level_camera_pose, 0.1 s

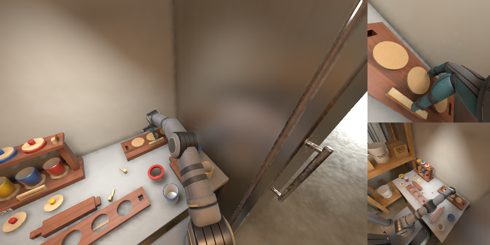R -195 634 676, 10 99 -4, -45 8 89, 76, tips 13 -4 105, 20 84 106, 6 85 105. Base. Camera 711, 0 62 78, 100 0 0
R451658419510599496455508589076t500500500i500500500m500500500 B500500500

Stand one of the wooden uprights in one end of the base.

R458654413521597491443519580077i500502499m500500499
